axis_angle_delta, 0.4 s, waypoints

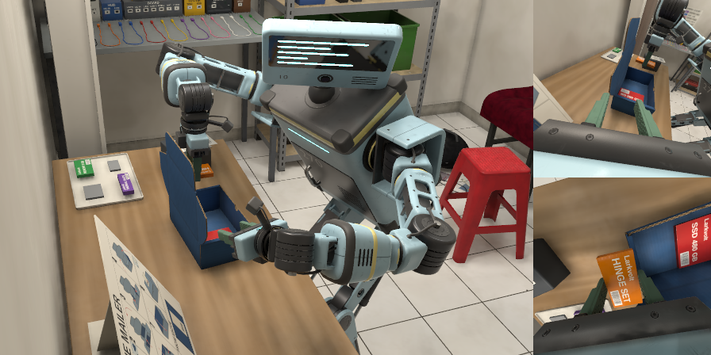R 479 -107 113, 4 -1 -100, 28 96 0, 51. L 590 241 172, -1 -94 -35, -100 1 0, 44. Base. Camera 1182 1097 917, -53 -68 -51, -80 60 3

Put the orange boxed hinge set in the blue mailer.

right position: 3.1 8.3 -4.5; rotation: 0.21 -0.20 0.96 1.3; gripper: 4.3
left position: 0.0 0.0 0.0
base: 0.0 0.0 0.0
